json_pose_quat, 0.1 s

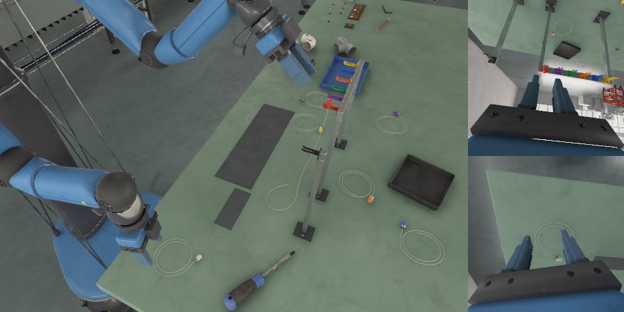R 549 -198 62, 7 1 -100, -26 97 -1, 54. L 776 183 369, 71 -1 -71, 2 100 0, 28. Camera 902 -429 766, -31 61 -73, 91 42 -3
{"right": {"position": [0.549, -0.198, 0.062], "rotation": [0.034, -0.131, 0.991, 0.001], "gripper": 0.054}, "left": {"position": [0.776, 0.183, 0.369], "rotation": [0.384, 0.010, 0.923, -0.004], "gripper": 0.028}}

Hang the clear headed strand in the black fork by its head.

{"right": {"position": [0.568, -0.189, 0.064], "rotation": [0.033, -0.204, 0.978, -0.003], "gripper": 0.028}, "left": {"position": [0.762, 0.183, 0.379], "rotation": [0.382, 0.010, 0.924, -0.004]}}
